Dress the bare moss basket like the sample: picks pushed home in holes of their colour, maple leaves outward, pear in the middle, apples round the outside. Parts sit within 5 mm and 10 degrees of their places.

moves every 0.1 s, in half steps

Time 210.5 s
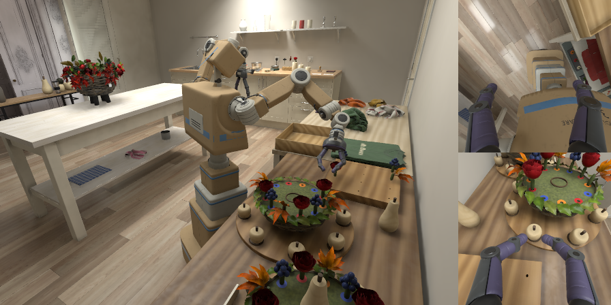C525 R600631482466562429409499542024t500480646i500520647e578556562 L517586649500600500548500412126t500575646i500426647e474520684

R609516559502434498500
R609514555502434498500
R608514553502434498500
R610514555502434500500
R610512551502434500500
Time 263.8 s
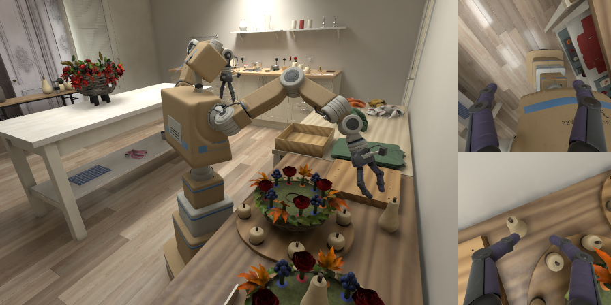C525 R617626430529583453415500447050t500466646i500533646e559546502 L494586617500600500549500413126t500575646i500426647e451520652

R500496500
R512496498502502502500
R526496498507502503500
R550498496511504506500
R568498495513506508500
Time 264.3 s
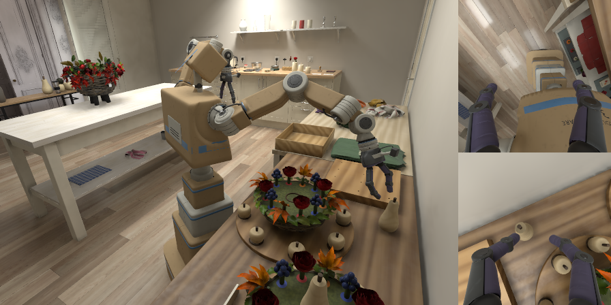C525 R625626430524587457414500449050t500466646i500533646e561549495 L494586617500600500549500413126t500575646i500426647e451520652

R560498494511506506500
R542494497509504503500
R520492499
R504492501
hold
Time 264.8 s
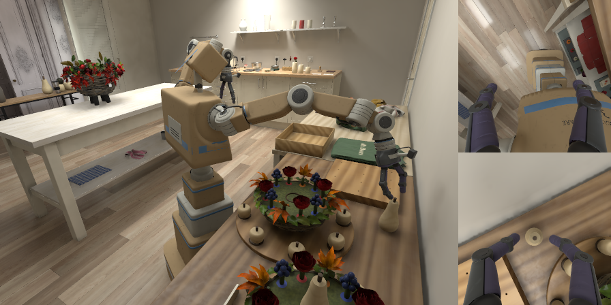C525 R633626429521590461412500452050t500466646i500533646e562558482 L494586617500600500549500413126t500575646i500426647e451520653

hold
R496510501
R496526501
R498538500
R496544501
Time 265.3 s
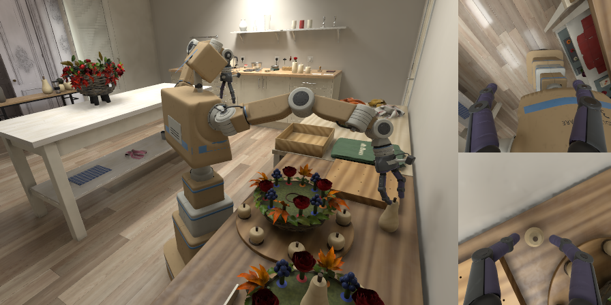C525 R633633429521590461412500452050t500466646i500533646e563561482 L494586617500600500549500413126t500575646i500426647e451520652

R496544501
R496538501t500505500i500496500
R496528503
R496514503t500505500i500495500
R496504503t500505500i500496500
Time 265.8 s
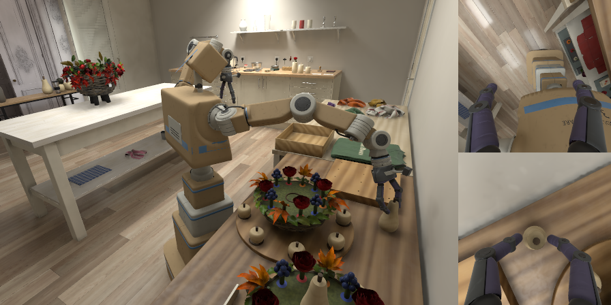C525 R633641429521590461413500452041t500472646i500529646e565566483 L494586617500600500549500413126t500575646i500426647e451520652

R496498501t500505500i500496500
Rt500505500i500496500
Rt500505500i500496500
Rt500505500i500496500
R494492503t500501500i500498500
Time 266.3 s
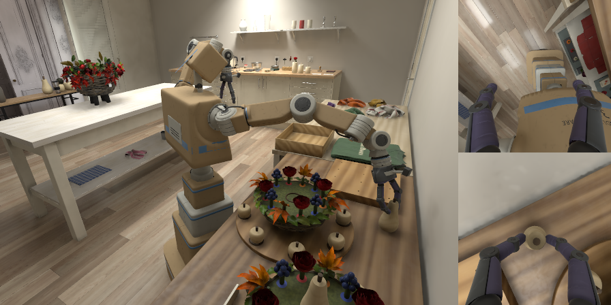C525 R633641429521590461413500452032t500478646i500526647e565567482 L494586617500600500549500413126t500575646i500426647e451520652

R490482504500502500500t500505498i500491498
R483466505500506500500t500509496i500485495
R461444507500514500500t500510496i500484494
R439424512500522500500t500511497i500484495
R421412515500528500500t500511497
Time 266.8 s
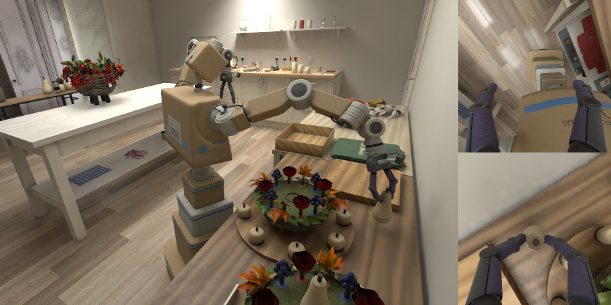C525 R624629430517590459407501462028t500479646i500523646e563555489 L494586617500600500549500413126t500575646i500426647e451520652

R408404517500534502500
R401400516500536502500e453416546
R403402516500536502500e450424539
R405404516500536502500e449436537
R403408514500538502500e449446537
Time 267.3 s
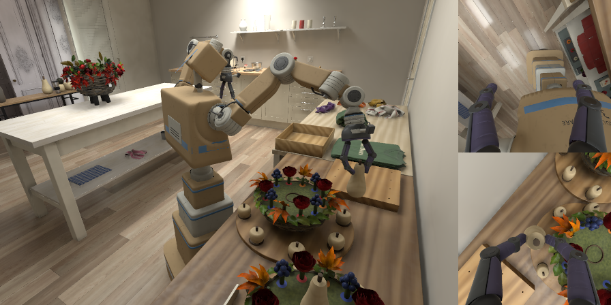C525 R599604434504590456400501493028t500479646i500523646e550533502 L494586617500600500549500413126t500575646i500426647e451520652

R397418515500540502500e447452535
R391434518500542502500
R382460520500546502500
R379490518501546504500
R385526517501544504500
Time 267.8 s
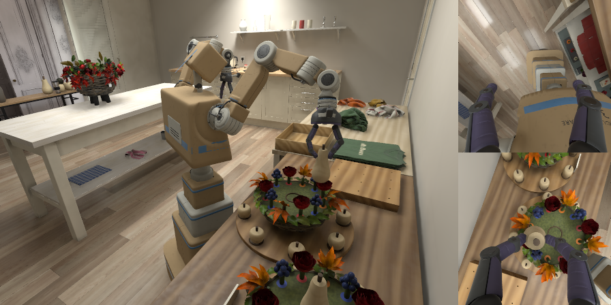C525 R569594439487590459405501532028t500479646i500523646e536523512 L494586617500600500549500413126t500575646i500426647e451520652

R397552515500540502500
R417568514498532502500e504506512
R439564510498524502500
R463548506500514502500
R480528503
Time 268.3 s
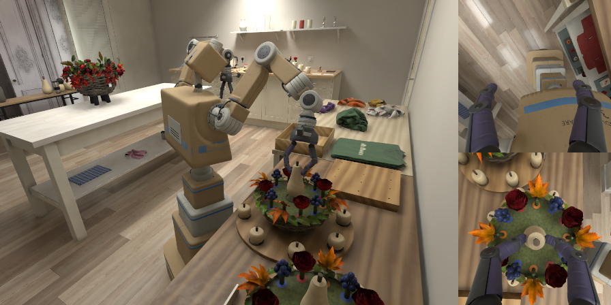C525 R553610441477590462414500552028t500479646i500523646e537524515 L494586617500600500549500413126t500575646i500426647e451520652

R492510501500502500500
hold
hold
R496504499
R496510499
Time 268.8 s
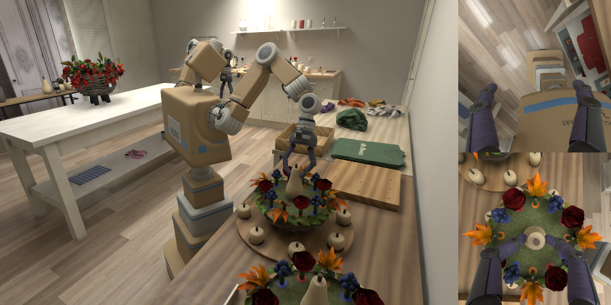C525 R553612441477590463415500552028t500479646i500523646e538525514 L494586617500600500549500413126t500575646i500426647e451520652

R498512498
R498510500t500508498i500488497
R498506502t500503499i500496499
R498506502t500499500i500501500
Rt500497500i500503500
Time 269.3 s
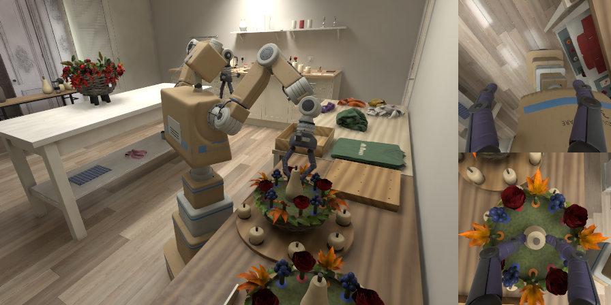C525 R553614441477590462415500552031t500477646i500525646e539525514 L494586617500600500549500413126t500575646i500426647e451520652

Rt500495500i500505500
R496498501t500489500i500509500
Rt500491500i500507500
Rt500495500i500503500
hold
hold
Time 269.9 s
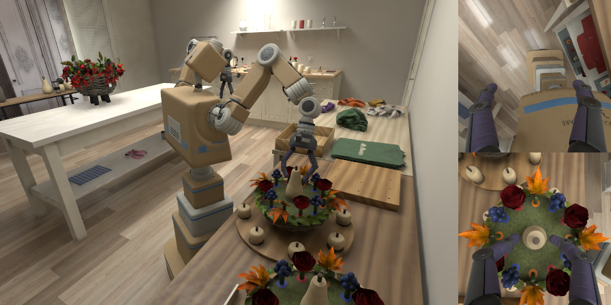C525 R553615441477590463415500552049t500467646i500533646e540526514 L494586617500600500549500413126t500575646i500426647e451520652

R496486501
R496476501
R498480500e512514520
R498490500e536538533
Re546552533
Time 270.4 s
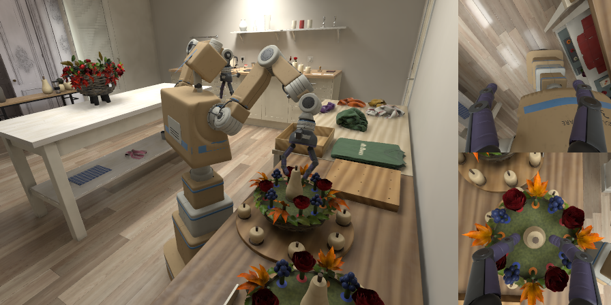C525 R553612441477590462415500552049t500467646i500532646e542528518 L494586617500600500549500413126t500575646i500426647e451520652

Re547556527
Re546560521
Re547564512
Re545566505
Re544568497
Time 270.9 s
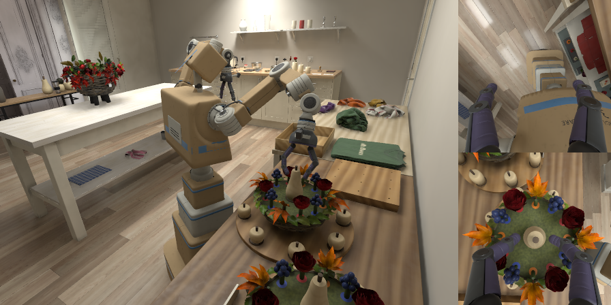C525 R553612441477590462415500552049t500467646i500532646e554545523 L494586617500600500549500413126t500575646i500426647e451520652

R496482501t500488500i500512500e527542493
R496454503t500487500i500513500e501500496
R486434512498500502500t500489500
R472428529493500505500
R454434550485500509500
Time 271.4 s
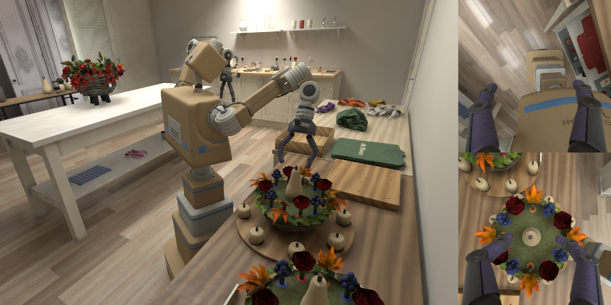C525 R550600444476588460415500552073t500455646i500544646e554547526 L494586617500600500549500413126t500575646i500426647e451520652

R437442571478500514500
R427448583474502516500e460566612
R426456581476502516500e469588594
R438466565480502515500e482588562
R458478541488502512500e493564532
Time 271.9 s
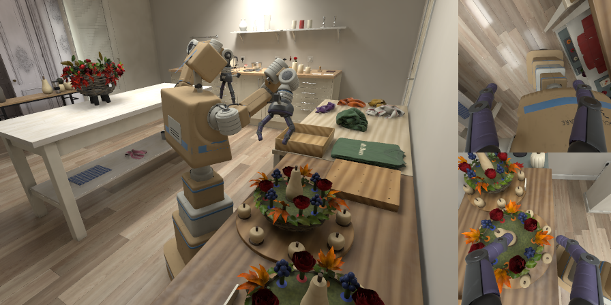C525 R534587463466575443414501552074t500454646i500545646e546564550 L494586617500600500549500413126t500575646i500426647e451520652

R475488522493502507500e500540512
hold
hold
hold
hold
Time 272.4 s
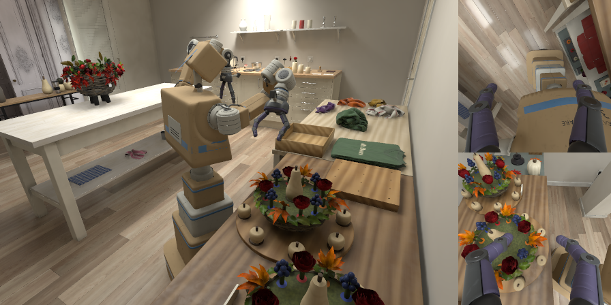C525 R531586465464572441415500552074t500454646i500545646e546569552 L494586617500600500549500413126t500575646i500426647e451520652

hold
hold
R497498496
hold
hold
hold
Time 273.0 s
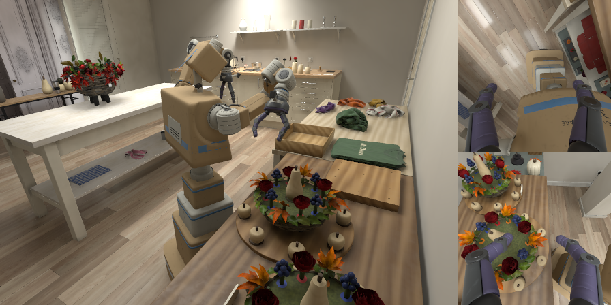C525 R531586465464572441415500553074t500454646i500545646e546569551 L494586617500600500549500413126t500575646i500426647e451520652

hold
hold
hold
hold
hold
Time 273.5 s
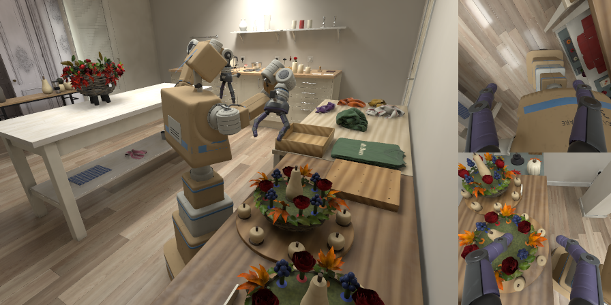C525 R531586465464572441415500553074t500454646i500545646e546569551 L494586617500600500549500413126t500575646i500426647e451520652

done
